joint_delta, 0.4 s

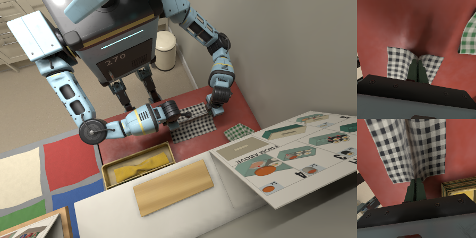R joints 82 7 -88 88 -113 88 2, 414 36 63, 0 1 -100, 98 -20 0, 3. L joints 56 41 -47 100 56 -99 -60, 467 263 63, 1 -1 -100, 98 -21 1, 3. Torso joints 483. Base. Camera 650 -111 964, -26 21 -94, 54 84 4

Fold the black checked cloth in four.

R538502528485535527473503 L554478508474520458494497 B500500500
